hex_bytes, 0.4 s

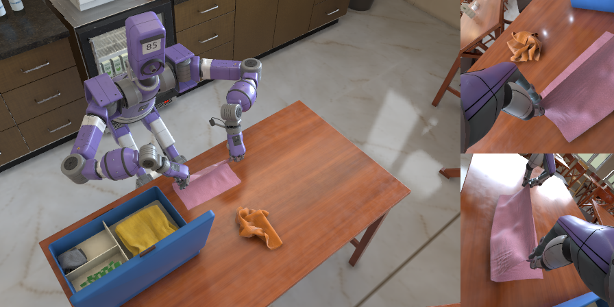R -156 1388 1004, 2 100 1, 100 -2 9, 0, tips 14 41 126, 22 51 126, 3 49 127, -13 47 122. L 54 1388 1133, -7 99 16, -36 -17 92, 0, tips 14 -41 125, 22 -50 125, 4 -45 124, -12 -47 121. Base. Camera 1486, 3 77 64, 100 -3 0

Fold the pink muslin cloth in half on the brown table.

6C68A095284D80180DFFF8008008008008008008008008008008008007B76639116E07EC7FFFFF800800800800800800800800800800800800800800800
